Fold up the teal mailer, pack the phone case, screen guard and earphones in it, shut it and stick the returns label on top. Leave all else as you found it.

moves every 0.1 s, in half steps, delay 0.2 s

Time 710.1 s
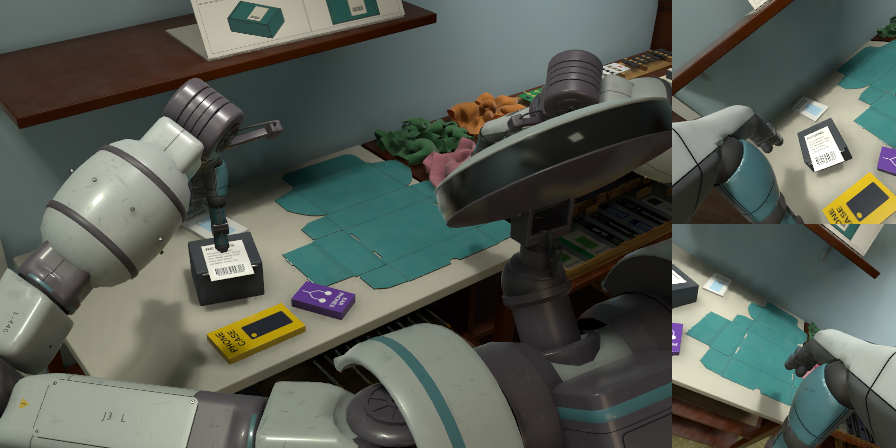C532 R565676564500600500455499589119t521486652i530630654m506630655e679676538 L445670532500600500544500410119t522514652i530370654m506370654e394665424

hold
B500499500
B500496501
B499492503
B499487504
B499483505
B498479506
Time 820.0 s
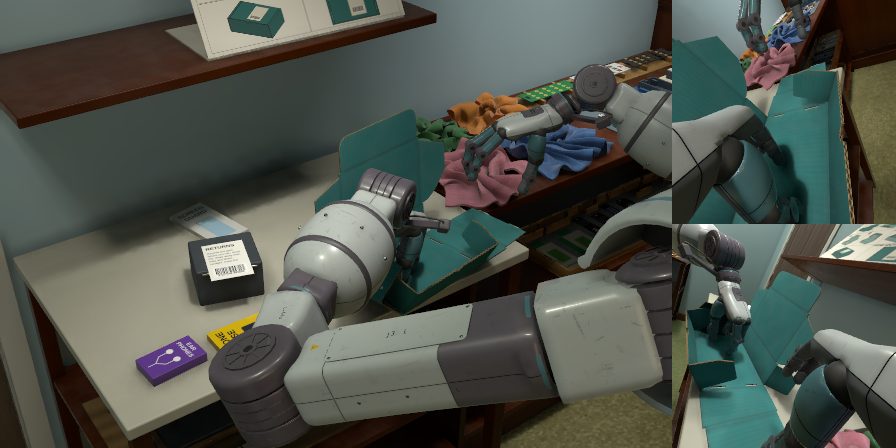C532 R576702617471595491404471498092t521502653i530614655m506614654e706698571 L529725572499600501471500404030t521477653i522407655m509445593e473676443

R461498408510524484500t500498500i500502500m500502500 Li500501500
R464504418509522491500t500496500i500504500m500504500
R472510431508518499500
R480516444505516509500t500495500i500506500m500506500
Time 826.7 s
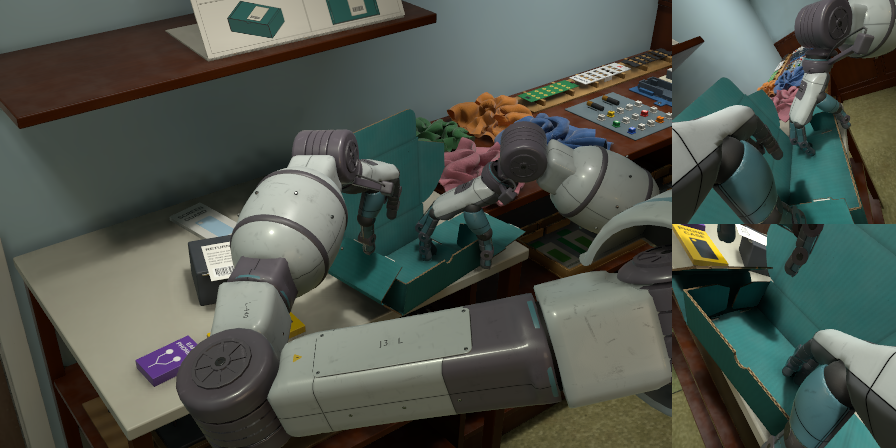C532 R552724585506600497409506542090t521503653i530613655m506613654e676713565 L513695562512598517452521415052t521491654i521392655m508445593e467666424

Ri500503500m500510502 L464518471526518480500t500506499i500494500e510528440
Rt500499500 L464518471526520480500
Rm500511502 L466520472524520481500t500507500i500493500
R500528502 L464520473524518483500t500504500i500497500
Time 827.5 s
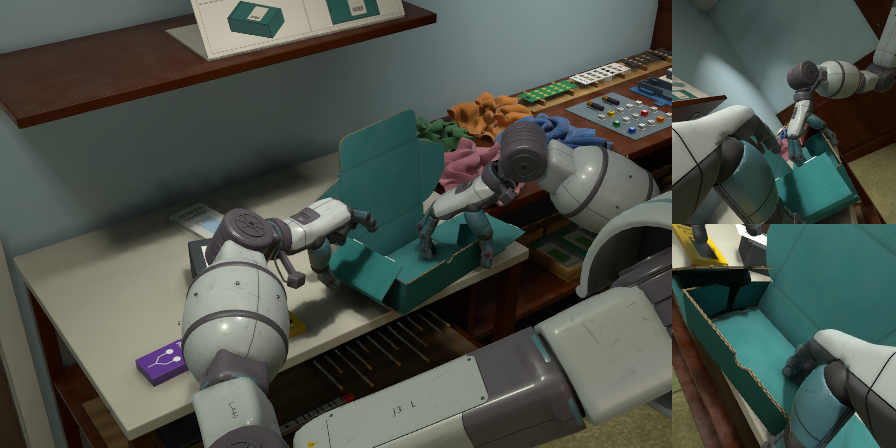C532 R552723585506600497409507542092t521502653i530615655m506613655e676714565 L501700550543579543443561445071t521504653i521380655m508445593e474683405

Rm499513501
hold
Rt500499500m499513501 L501512506502500498500t500503500i500497500
L506526511505500495500e509518505
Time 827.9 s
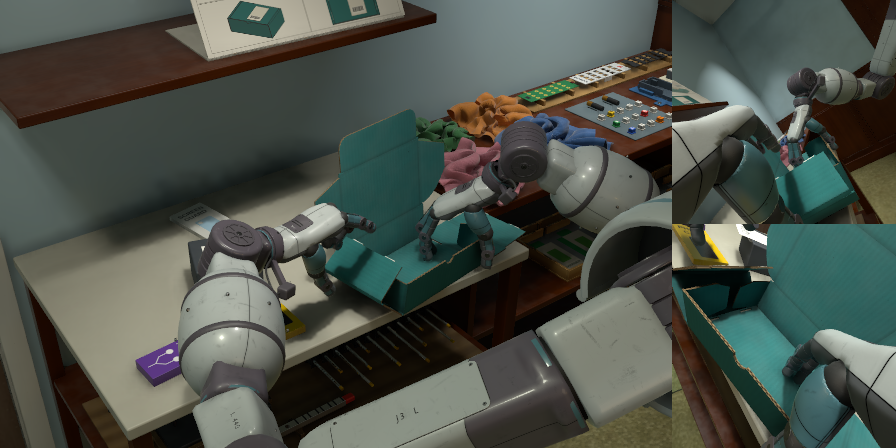C532 R552724585506600497409507542092t522501653i530615655m506614654e676713565 L500700550545578543443562446073t521506653i521379655m508445593e474684405

L510536517507500491500t500503499i500497499e515530508
Rm499514502 L513540518509500489500t500502499i500498499e521538509
L515538518509500489500t500499500i500499500e522540511
L515526520507500493500
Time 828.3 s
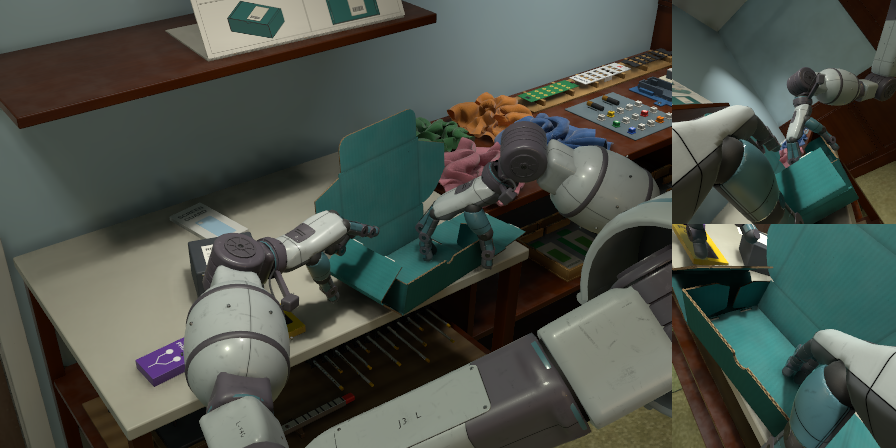C532 R552724585506600497409507542093t522500653i530615655m506614654e676713565 L503706552549573547447568450076t521509653i521378655m508445593e478690407

Rt499501500 L515514520503500495500t500497501i500500499
Rm499515501 L510506517502500498500t500491502i500506502m500500499
L508504515t500499500i501500500m500500501
L508504513t500497500i500502500
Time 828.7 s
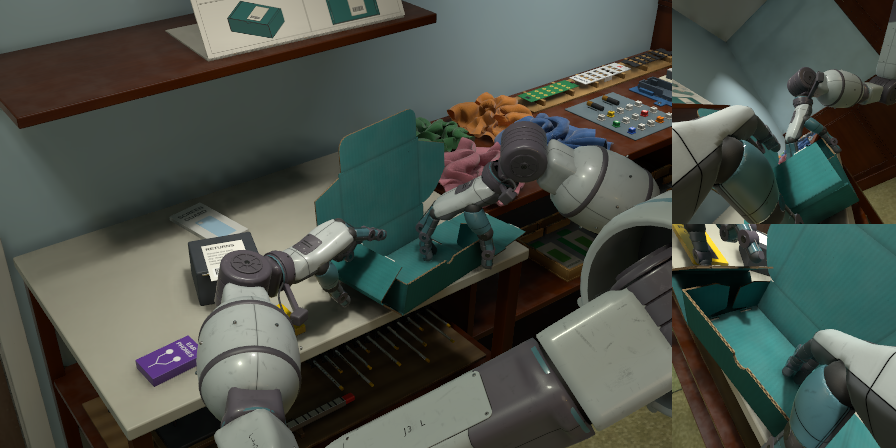C532 R552723585506600497409507542093t521501653i530615655m506614654e676713565 L507708555552569550450572452073t521506654i521379655m508445593e480695409

Rt500501501 L508504513502500498500i500502499m500500501
Rm499516501 L506504513t500498499
L506504513t500498499i500503499
L506504511t500497500i500504500
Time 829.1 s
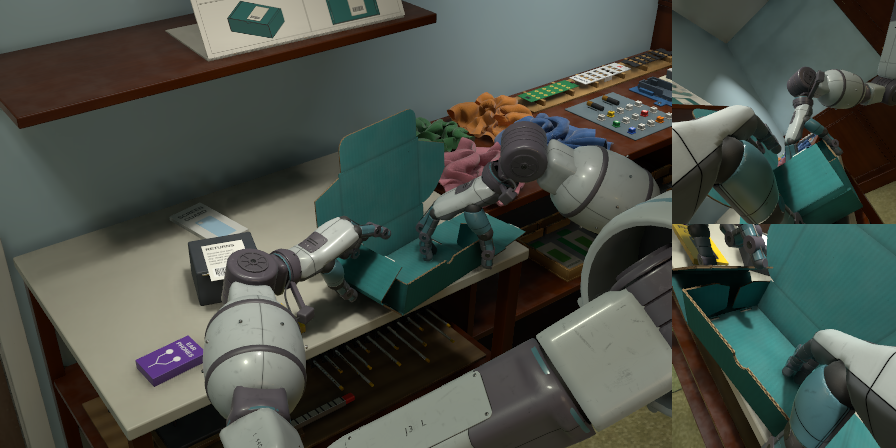C532 R552723585506600497409507542093t521501653i530615655m506614654e676713565 L509708557553568551450573453069t521503654i521382655m508446593e481696411

Rt500502500i500497500m499503501 L506504511t500495500i500505500
Rt500508501i500493501m500497501 L506506511t500494500i500505500
Rt501515501i500489501m500494500 L503506510500500498500t499500500i500505500
Rt500513501i500491501 L503506508t500497500m500500499
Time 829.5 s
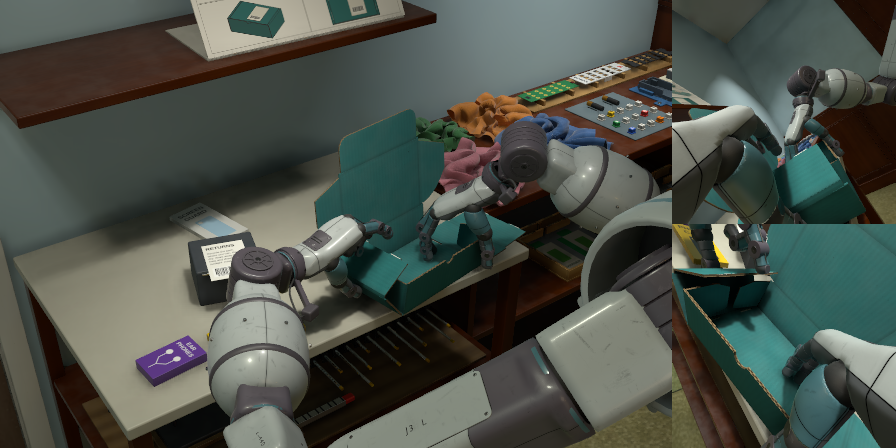C532 R552724585506600497409507542092t521501654i530613655m506614654e676713565 L510708559553568551450573453063t522500653i521387655m508446593e481697412

Rt500506500i500494500 L503504508t500488501i501512501m500500497
Rt500499499 L505504507502500500500t501471500i502526499m500501496
Rt500497499i500496500 L505504509t501471499i502526498m500501496e501500504
Rt500497499 L505506509t502470496i503526495m500500496
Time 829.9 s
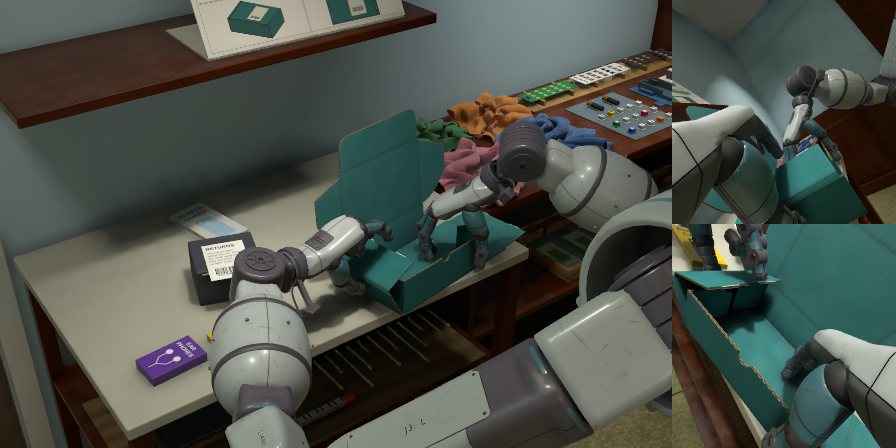C532 R551724585505600496409506542079t522511655i530610655m506610654e676713565 L512709560553568551451574454045t521489654i522401655m509446591e482698413

Rm500497500 L505504507t499505499i498489500m500500503
Rm500497501 L505504507t499514500m500500503
Rt500499500 L505504509498500500500t499513501i497486502m500500504
L505506509495500505500t500508501i499496501m500499502
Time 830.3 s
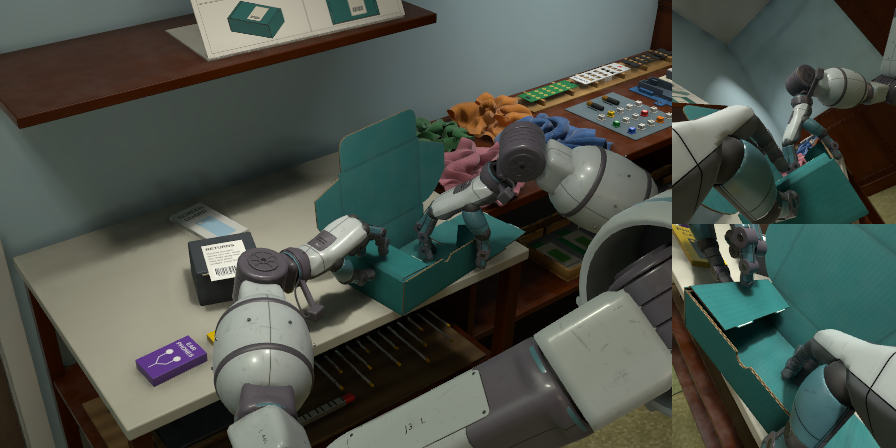C532 R551724585505600496409506542082t522508654i530610654m506610654e676713565 L513709561553567551451574454030t521477653i522408654m509446591e482698414

Rt499499500i500497500 L505506509489500512500t500495500i500503500
L505506509480500519500t501489500i501505500m500500499
Rt500499500 L507508509475500526500t501488499m500500497
Rt500499500 L507506509474500528500
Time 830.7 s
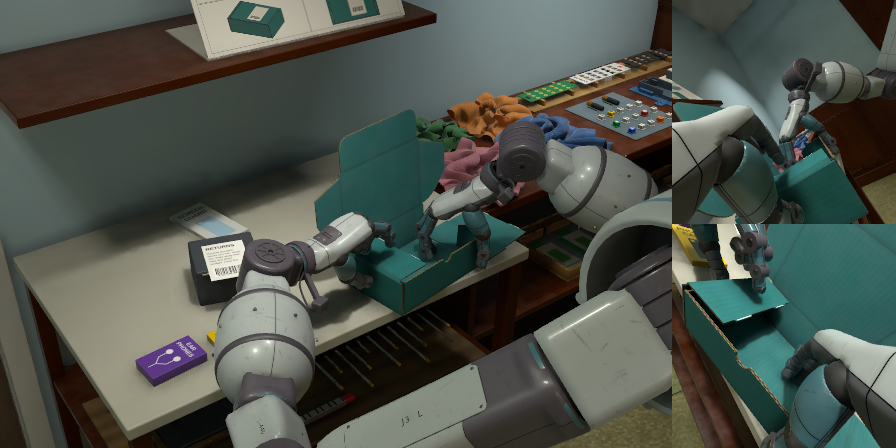C532 R551724585506600497409507542083t522507654i530610654m506610654e676713565 L514711563547576545445565448034t521481653i522406654m509446592e479693416

L507506509474500528500t501493499i500503500m500500497e466436529
L505506509474500528500i500503500
L503508510474498528500t501494500i500503500
L505512509474498528500t500495500i500503500
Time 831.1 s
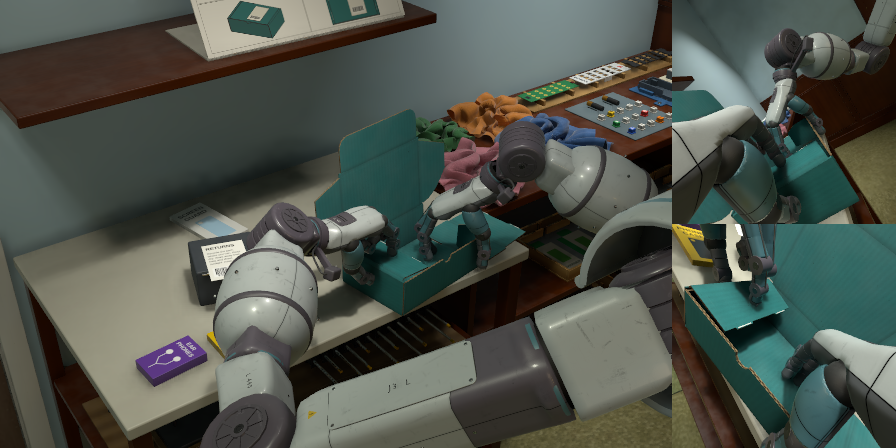C532 R551724585506600497409507542084t522506654i530610654m506610654e676713565 L515713563532589531435545439026t521475653i522410654m509446589e474683421

L505516507473500526500t500495500i500504500
L505522507473500526500t500495499
L505526507473500526500t500494499i501505499
L505528505473500526500t500493499i501505499e499470555
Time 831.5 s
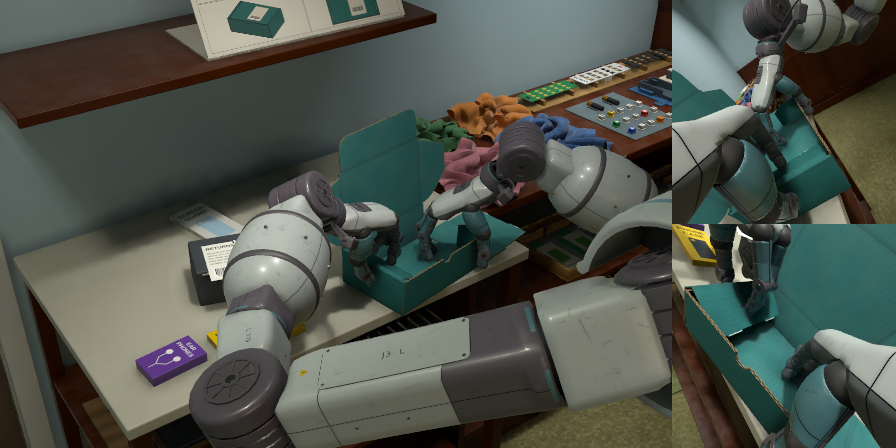C532 R551724585506600497409507542084t522506654i530610654m506610654e676714565 L515716563510599511429515432020t522470653i522414654m509446588e470672432

L503528506473500526500t500492499i501506499e502472556
L503524506474500528500t500492499m500500499e504476560
L503522506475502526500t500491498i500505499e506480558
L501516506480502519500t501491498i500505499
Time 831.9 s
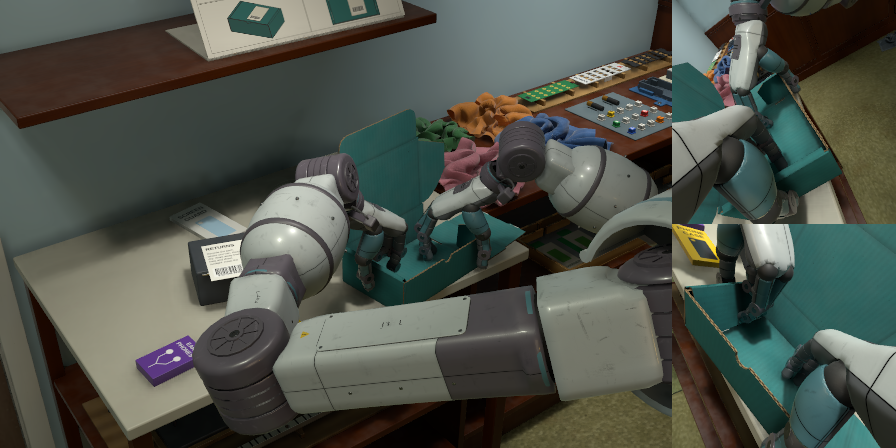C532 R551724585506600497409507542084t522506654i530610654m506610654e676713565 L514721563490599491429487431013t521466652i523419653m509446588e470666444

L500512502487500512500t501490498i501506499m500500499
L500508500493500507500t501490498i501505499
L500506500t501489498i501505499
L500506500496502501500t501489498i500506499m500500499
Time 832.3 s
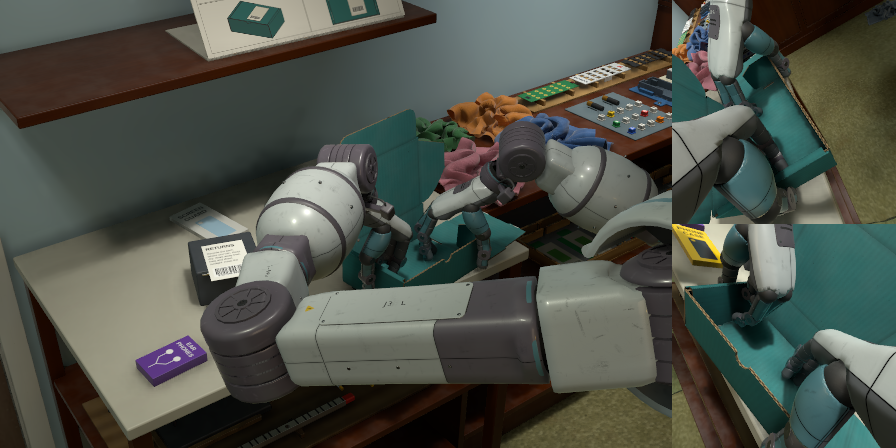C532 R551724585506600497409507542084t522506654i530610654m506610654e676713565 L514723563480596482431473433007t522462652i524424653m509446587e471664451

L500506500t501488497i501507498
L500504500498500500500t501488497i501508498
L500506500t501487496i501508498m500499499
L500506500t502487497
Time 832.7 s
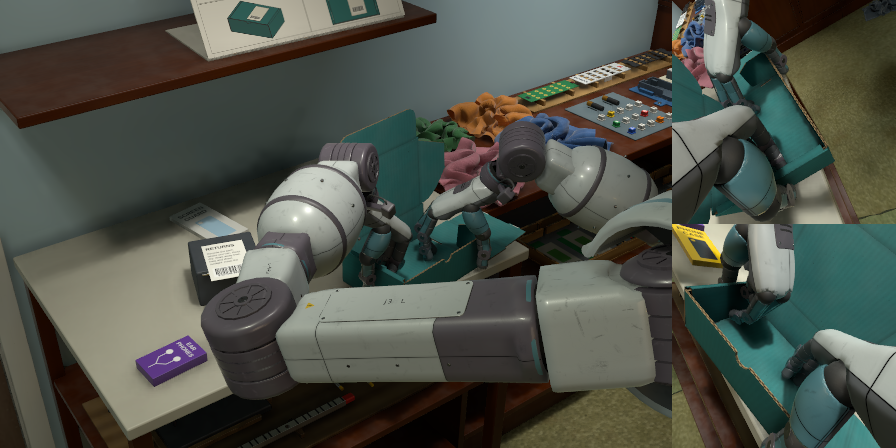C532 R551724585506600497409507542084t522506654i530610654m506610654e676713565 L513723562478596480431471434001t522458651i525428652m509446586e471663451

L500504500498502500500t502485496i501506499
L500504500t502484496i501507498m500501499
Lt502484495i501510497m500501498
Lt503482494i502512496
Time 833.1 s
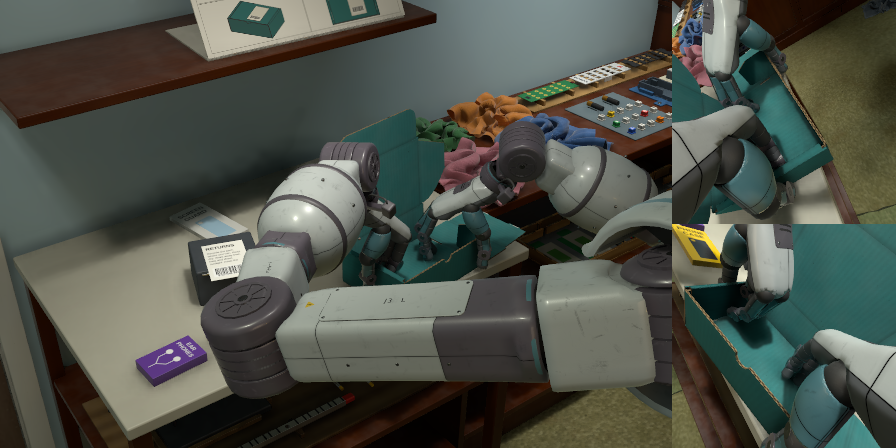C532 R551724585506600497409507542084t522506654i530610654m506610654e676713565 L513723562477595479431469434000t522456651i525430652m509445586e471663451

Lt503481494i502513496
Lt503480493i502514495m500500498
Lt503478493i502514495
Lt504477492i503515494m500500498
Lt504476491i503516493m500501498
L496506501505500493500i503517493m500501497
L492502499516500482500t504479493i502514495m500500497
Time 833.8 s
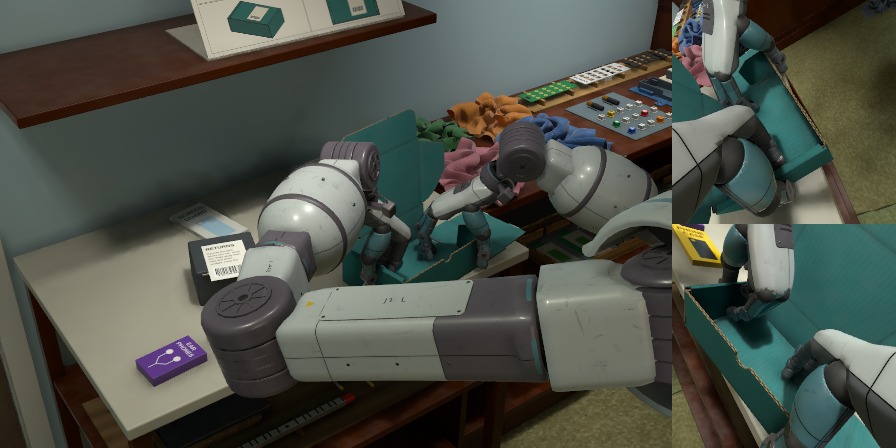C532 R551724585506600497409507542084t522506654i530610654m506610654e676713565 L513723562477595479431469434000t522455652i525431652m509444584e471663451

L490498497524500472500t503483494i501509497m500500497
L485494496528500470500t503485495i501505498m500500497
L481496497528498470500t503486496i500501500m500501498
L479500495528498470500t503486496i500498500m500501498
